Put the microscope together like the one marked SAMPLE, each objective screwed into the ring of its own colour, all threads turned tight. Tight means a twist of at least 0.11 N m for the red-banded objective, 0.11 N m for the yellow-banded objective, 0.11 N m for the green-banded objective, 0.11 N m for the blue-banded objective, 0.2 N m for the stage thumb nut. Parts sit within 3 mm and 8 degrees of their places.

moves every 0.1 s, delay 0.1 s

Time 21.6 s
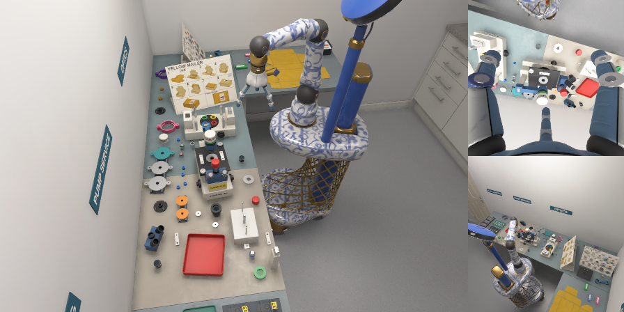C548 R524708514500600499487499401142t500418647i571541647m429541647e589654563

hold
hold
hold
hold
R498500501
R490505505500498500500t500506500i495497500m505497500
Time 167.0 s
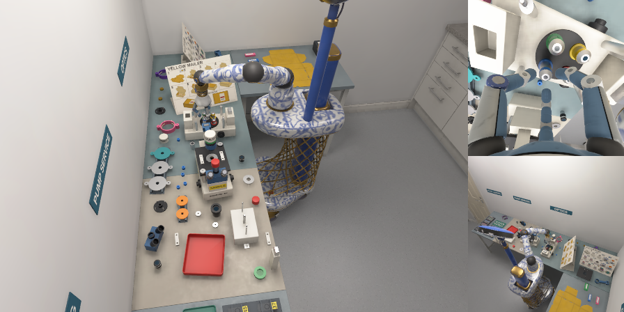C548 R458787579500600500600500496036t500474646i523513647m478513646e522691541

Re498468536
Re497473536
R500500499e497478535
Re497482533
Re497485532
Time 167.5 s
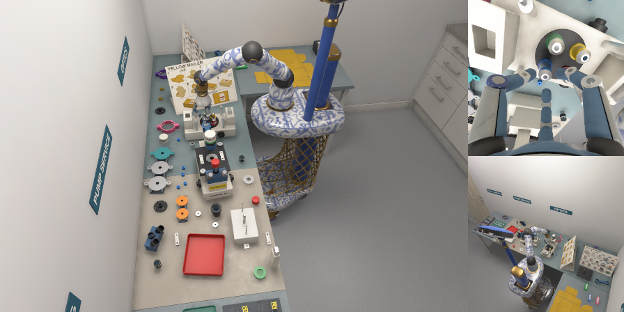C548 R458788579500600500600500496036t500474646i523513647m478513646e520675562

R500499500e497488531
Re498492524
hold
R500500499
hold
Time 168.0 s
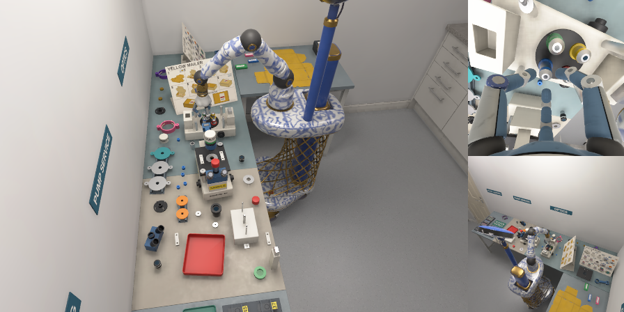C548 R458787579499600500600501495036t500474646i523513647m478513646e519671571

hold
R501493506t500498500i502502499m497501500
R501486513t500492500i507504499m492504500e507495499
R502480524t500487500i511507500m488506500e509494497
R503475533t500483500i515509500m485508500e510494499
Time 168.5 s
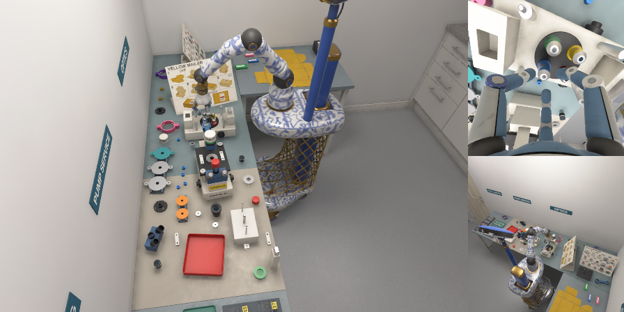C548 R458783583499600500600501496045t500469646i526515646m474515646e522670571

R504472543500499500500t500482500i516509500m484509500e509491510
R505470551t500483500i516509500m484509500e508489519
R504470555500499500500
R504472554500498500500
R505472555
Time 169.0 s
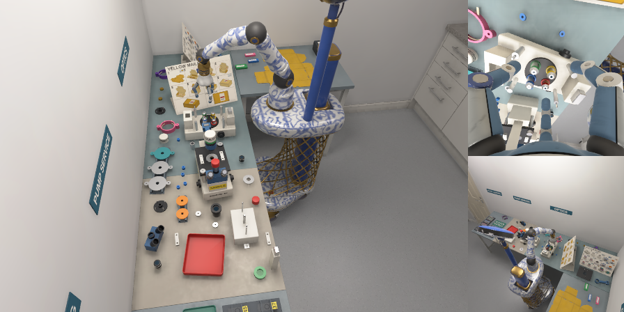C548 R460768608499600499600501497092t500446647i547527647m453527647e526664581

R505472555501498499500
R504472556501498499500
R504473555500498500500
R505474555500498500500
R505474555501498500500
